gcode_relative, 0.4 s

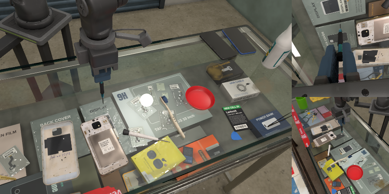R 404 -225 130, 1 0 -100, 73 -69 0, 11. Camera 609 -551 537, -16 60 -79, 92 38 10

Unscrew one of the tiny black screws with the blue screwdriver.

G91 G1 X1.6 Y1.5 Z-10.1 A0.0 B0.0 C0.0 S9.8
